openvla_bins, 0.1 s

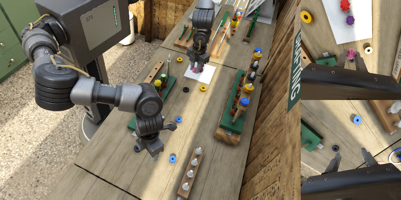R -4 194 787, 0 62 78, 56 65 -52, 64. L 236 -162 1100, 1 63 78, 64 60 -48, 27. Camera 847, 0 -63 -78

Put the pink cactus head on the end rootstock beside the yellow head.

128 128 128 128 128 128 149 114 129 115 128 128 127 57
